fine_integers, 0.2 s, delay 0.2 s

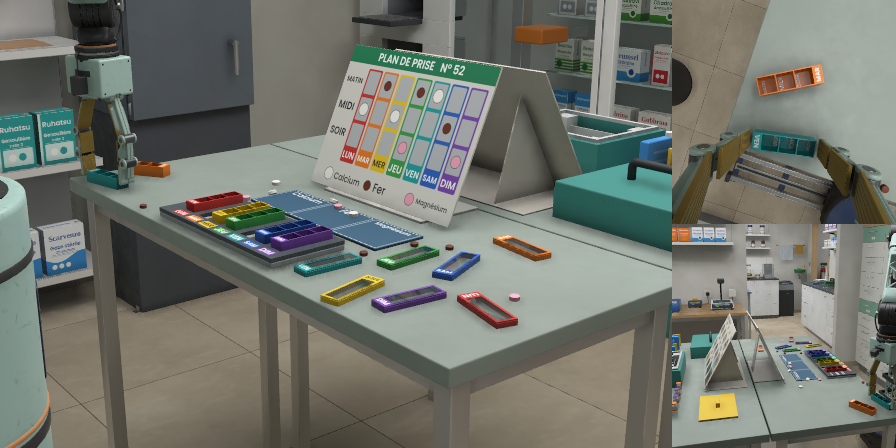R 613 790 31, 0 0 -100, 19 -98 0, 118. Base. Camera -242 -1112 546, 58 76 -30, 79 -61 -1
61301,79031,3099,31247,3063,-4,11839,0,0,0

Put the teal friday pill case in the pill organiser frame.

61298,79029,3106,31256,2926,-11,9814,-1,7,2
